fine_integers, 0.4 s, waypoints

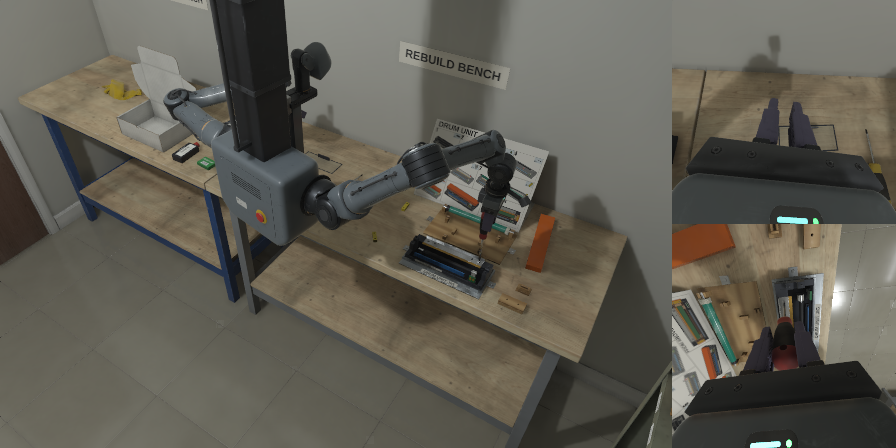R 394 -552 214, 0 0 -100, -97 -24 0, 31. L 484 380 192, 77 0 -64, 0 -100 0, 18. Base. Camera -792 -1054 1316, 53 52 -67, 69 -73 -2
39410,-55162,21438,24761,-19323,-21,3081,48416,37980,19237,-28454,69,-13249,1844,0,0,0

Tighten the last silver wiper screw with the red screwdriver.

39588,-55062,21438,30728,-6439,-46,2159,48423,37976,19233,-28454,70,-13251,1844,23,-11,0
